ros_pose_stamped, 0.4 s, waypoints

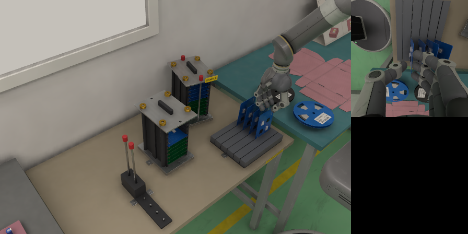R 503 -71 960, 0 0 -100, 100 0 0, 11, tips 0 -18 175, 30 16 178, 0 16 178, -30 16 178. Base. Camera -54 920 1826, 57 -49 -66, -64 -77 1
pose: {position: {x: 0.5032, y: -0.0710, z: 0.9604}, orientation: {x: 0.708, y: 0.706, z: 0.000, w: 0.002}}
gripper: {position: 0.0105}
thumb: {thumb_x: 0.0000, thumb_y: -0.0179, thumb_z: 0.1755}
index: {index_x: 0.0303, index_y: 0.0161, index_z: 0.1780}
middle: {middle_x: 0.0000, middle_y: 0.0159, middle_z: 0.1779}
ring: {ring_x: -0.0303, ring_y: 0.0159, ring_z: 0.1782}
base: {forward: 0.0000, left: 0.0000, turn_left: 0.000}

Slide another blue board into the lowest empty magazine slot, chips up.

pose: {position: {x: 0.5114, y: -0.0706, z: 0.9470}, orientation: {x: 0.707, y: 0.707, z: 0.000, w: 0.003}}
gripper: {position: 0.0109}
thumb: {thumb_x: 0.0000, thumb_y: -0.0182, thumb_z: 0.1764}
index: {index_x: 0.0303, index_y: 0.0164, index_z: 0.1781}
middle: {middle_x: 0.0000, middle_y: 0.0165, middle_z: 0.1783}
ring: {ring_x: -0.0303, ring_y: 0.0163, ring_z: 0.1783}
